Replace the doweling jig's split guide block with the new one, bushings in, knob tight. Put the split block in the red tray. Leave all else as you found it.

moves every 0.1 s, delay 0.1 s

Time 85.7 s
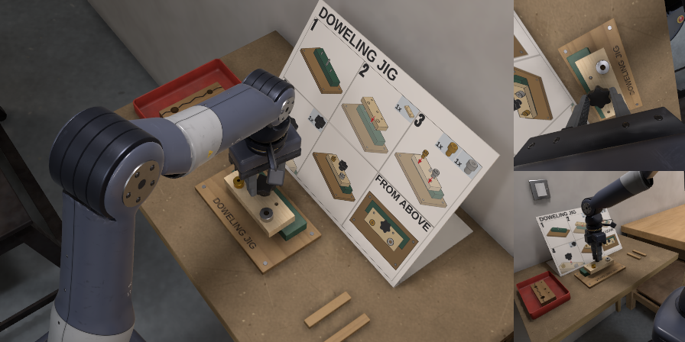C555 R505747415500600500403500475039e463646355

R500501500500555500500
R500501500500534500500
R500501500501513500500
hold
hold
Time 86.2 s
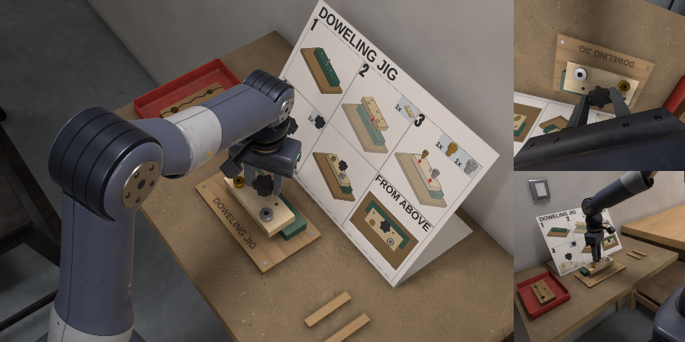C555 R505747415500600500408500538039e463646355

R500500499500500500500
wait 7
R500499499500500500510
hold
hold
hold
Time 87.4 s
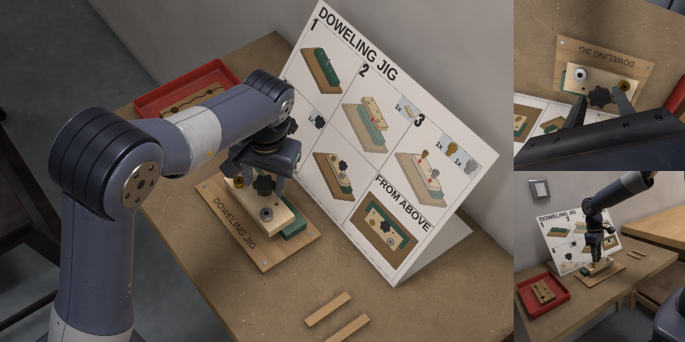C555 R505747415500600500408500538049e463646355

hold
R500500500500484500500
R500501500501460500500
R499501499501446500500
R500500499500442499500
R500499499500440499500
